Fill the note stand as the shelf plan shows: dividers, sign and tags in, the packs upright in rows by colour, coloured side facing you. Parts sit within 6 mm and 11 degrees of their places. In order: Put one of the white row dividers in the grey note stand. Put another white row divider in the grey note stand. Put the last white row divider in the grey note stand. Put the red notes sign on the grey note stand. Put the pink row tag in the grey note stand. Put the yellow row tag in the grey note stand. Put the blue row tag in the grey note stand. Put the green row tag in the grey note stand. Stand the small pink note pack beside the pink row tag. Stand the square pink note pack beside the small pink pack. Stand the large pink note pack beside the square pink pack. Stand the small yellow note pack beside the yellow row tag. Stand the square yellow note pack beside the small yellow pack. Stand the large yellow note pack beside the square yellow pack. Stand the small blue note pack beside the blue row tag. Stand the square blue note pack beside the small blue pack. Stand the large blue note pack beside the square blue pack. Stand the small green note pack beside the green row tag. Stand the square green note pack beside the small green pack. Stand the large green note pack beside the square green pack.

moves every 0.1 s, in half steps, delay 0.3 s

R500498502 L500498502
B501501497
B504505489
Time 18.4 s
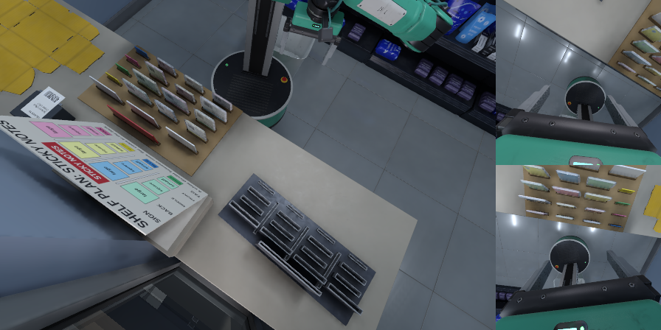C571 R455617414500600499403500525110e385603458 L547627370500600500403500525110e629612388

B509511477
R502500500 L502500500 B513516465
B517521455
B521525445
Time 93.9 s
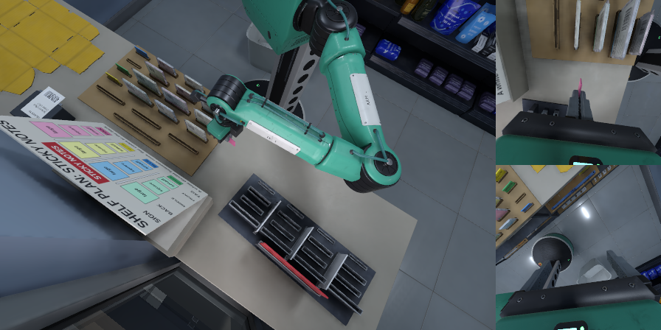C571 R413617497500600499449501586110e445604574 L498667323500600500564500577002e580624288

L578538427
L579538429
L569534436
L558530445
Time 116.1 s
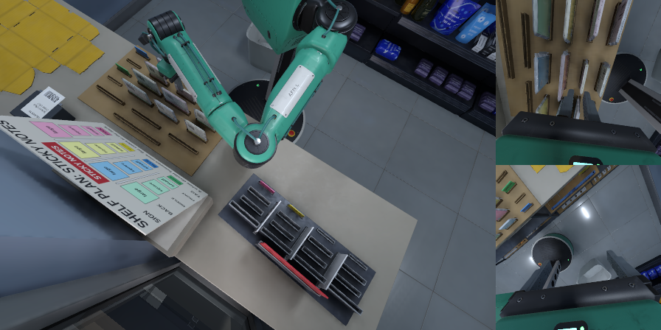C571 R413617497500600499449500586110e445603574 L455672377501600500557500582019e514633303

L424498580e424488578
L424498580
L424498580
L424498580
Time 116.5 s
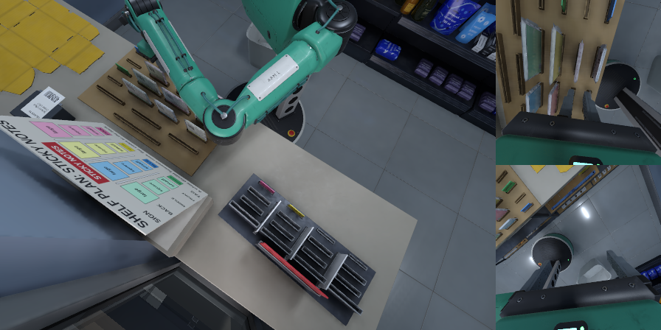C571 R413617497500600499449500586110e445603574 L438672395501600499556500583019e495632319

L426498578
L430502574
L433506570
L446508556e470494579
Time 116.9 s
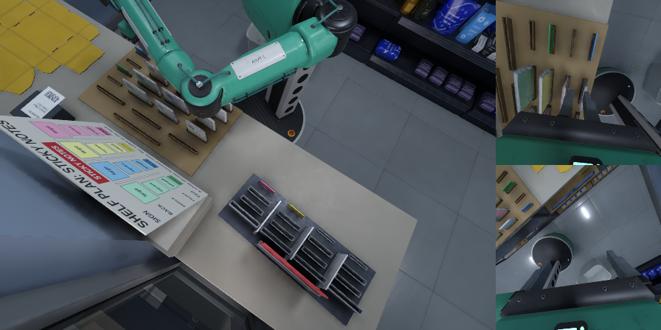C571 R413617497500600499449500586110e445603574 L422672412501600499556500583019e481630338

L463508539e480490556
L481504518
L494500504
hold
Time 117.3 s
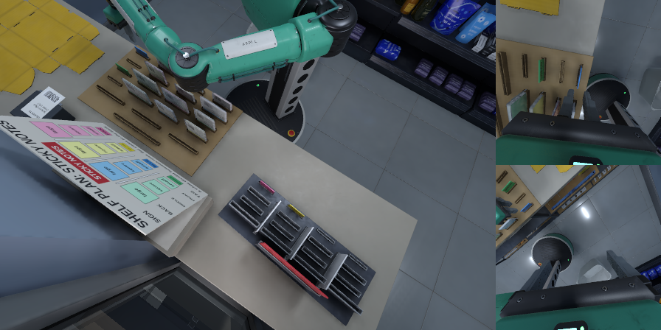C571 R413617497500600499449501586110e445603574 L409673426501600499556500583019e472629357

L502498498
hold
L502512498
L500528498
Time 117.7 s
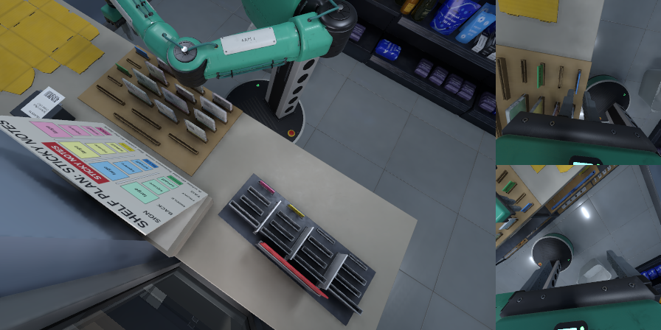C571 R413617497500600499449501586110e445603574 L407674428500600500556500583019e471628360

L500544496
L502554498
L504554498
L504546500
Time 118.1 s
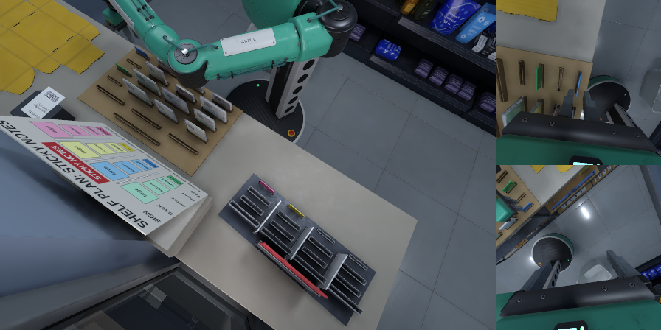C571 R413617497500600499449501586110e445603574 L407678428500600500556500583019e471630360

L502536500
L502526500
L502514500
hold
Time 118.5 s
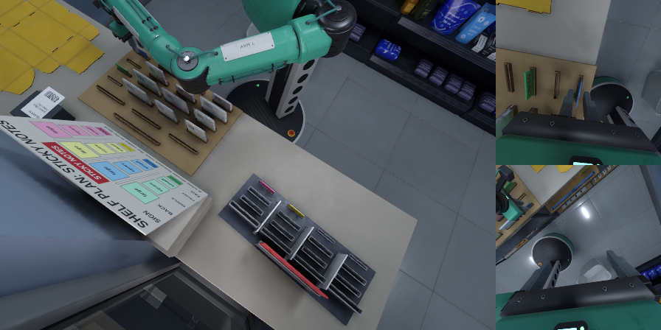C571 R413617497500600499449501586110e445603574 L407689427500600500556500583019e472636360

hold
L504496500500500500481
hold
hold
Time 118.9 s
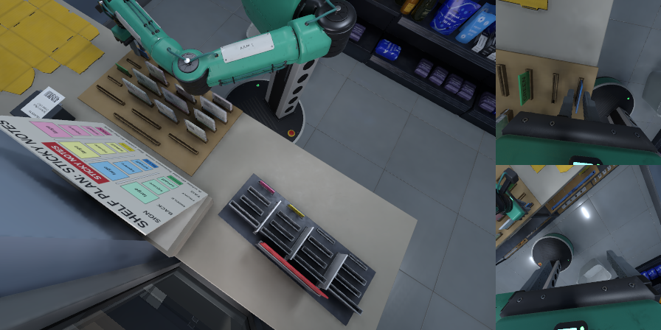C571 R413617497500600499449501586110e445603574 L407692427500600500556500583019e472638361

L502498498
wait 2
L502482498
L504464498
L509440491
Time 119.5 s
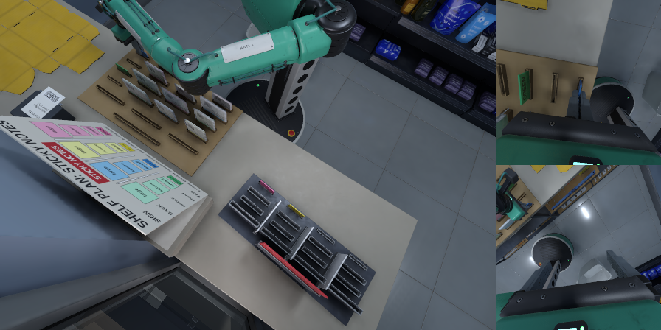C571 R413617497500600499449501586110e445603574 L407692428500600500556500583002e472638361

L519424482e502460476
L533412467e509458457
L548414454e517460440
L563436439
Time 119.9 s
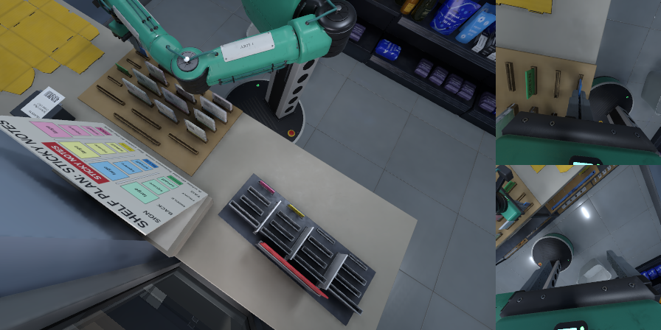C571 R413617497500600499449501586110e445603574 L407685427500600500556500583002e472635359

L572456428
L580476421
L584488419e555502409
L586496417500502498500e563478407
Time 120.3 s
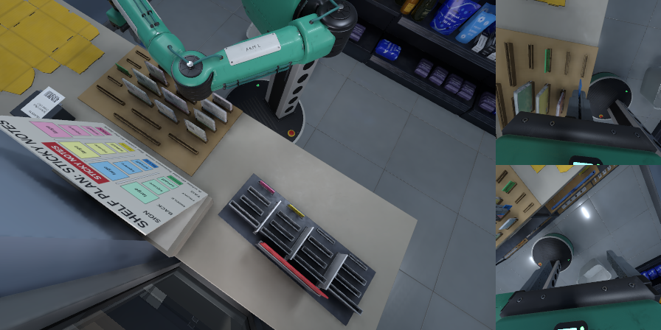C571 R413617497500600499449501586110e445603574 L416669418499600500556501583002e476627346

L585498415e573476404
L585500415e575490414
L586500417
L586498417500502498500
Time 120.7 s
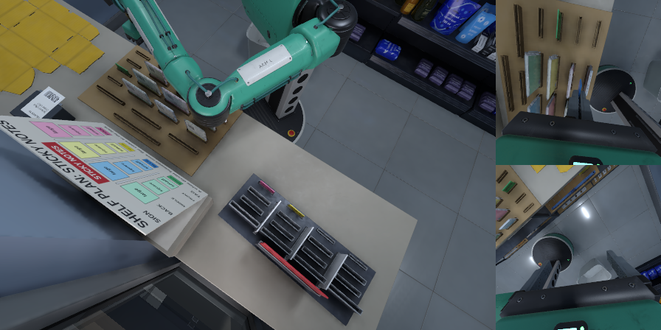C571 R413617497500600499449501586110e445603574 L433665401499600500557501582002e488625326

L585502415
L585502415500502498500
L586500417500502498500
L586500417500504500500
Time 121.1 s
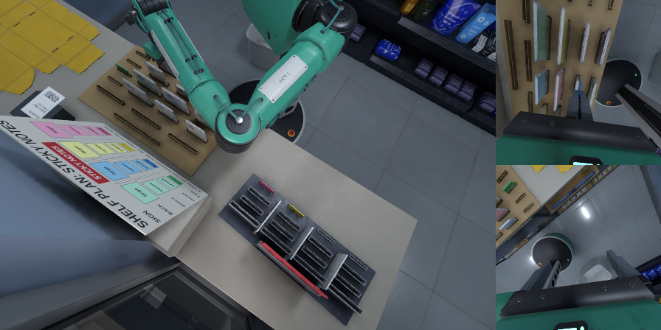C571 R413617497500600499449501586110e445604574 L450665383499600500557501582002e505625309

L585500415e619496452
L585500415500502498500e625494458
L586500417500504498500e628492468
L586500417
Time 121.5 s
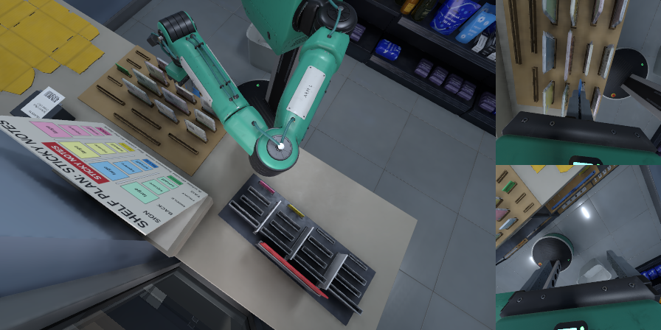C571 R413617497500600499449501586110e445604574 L467665365499600500559501581002e527626295

L584500417500502500500
L584500417500502500500
L583500415500504498500
L584500417
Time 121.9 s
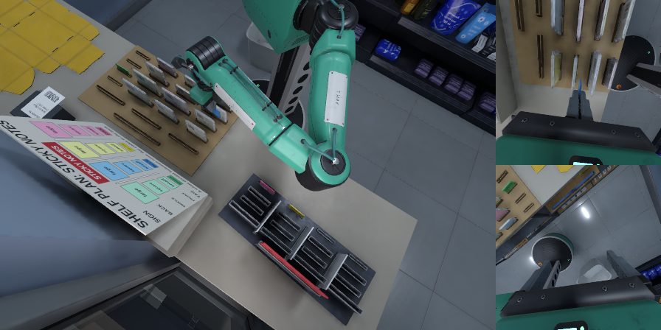C571 R413617497500600499449501586110e445603574 L485665347500600500561500579002e555624288

L584504417498502500500
L584506417498502500500
L584506417
L582506417500502500500
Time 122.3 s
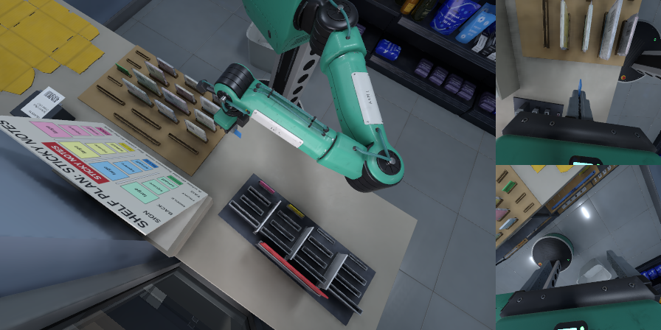C571 R413617497500600499449501586110e445603574 L502666329500600501562500578002e585623288

L584504417
L582504419
L582506419498502500500e576486550
L582506419
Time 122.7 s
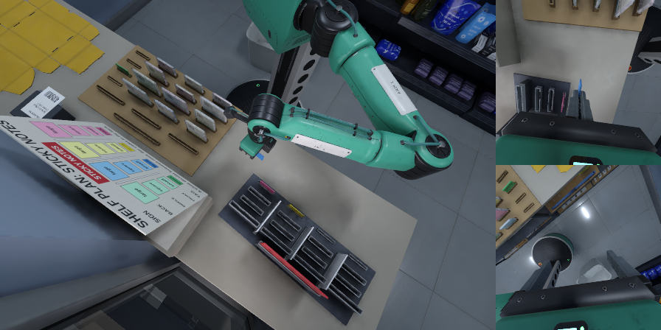C571 R413617497500600499449501586110e445603574 L519667311500600500564500577002e611619297

L584506417
L584506417
L582506419
L582504419e533494531
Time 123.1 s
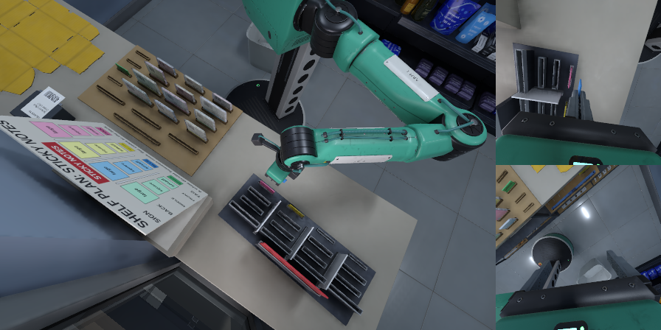C571 R413617497500600499449501586110e445604574 L536669294499600500565500576002e629615308

L582506419e526498526
L584506417e518498519
L580506419
L572512428
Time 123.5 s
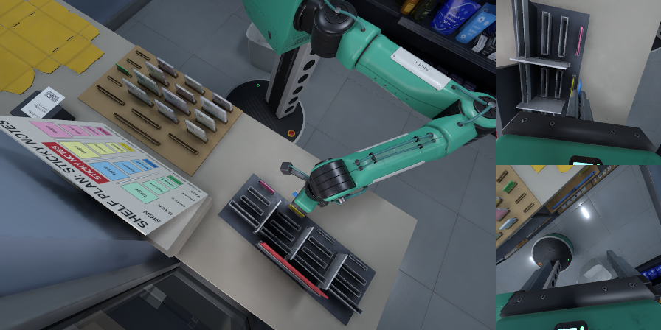C571 R413616496500600499449500586110e445603574 L553670276499600501565500576002e638612316

L561522439
L545536456498500498500
L528548474
L513552489
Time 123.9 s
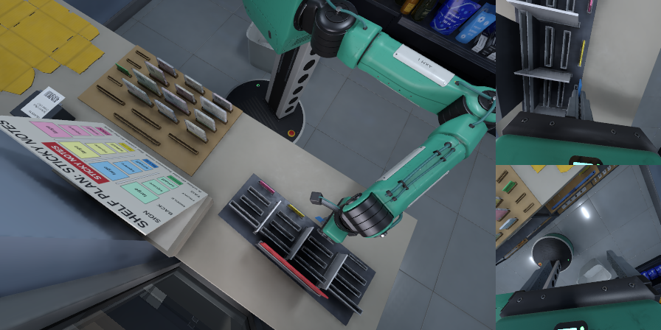C571 R413616496500600499449500586110e445603574 L570673259499600501565500576002e641611319

L506548498
L502530502
hold
hold
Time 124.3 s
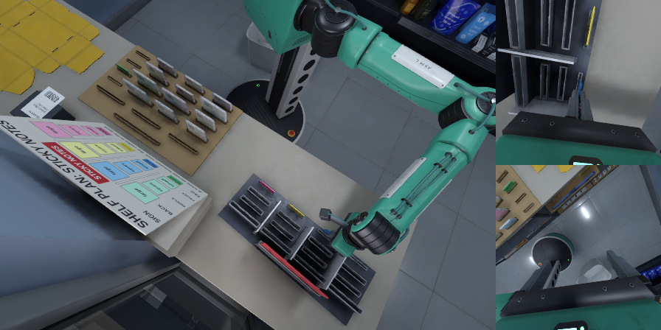C571 R413616496500600499449500586110e445603574 L577682252500600500565500576002e640610319

hold
L500498502
hold
hold
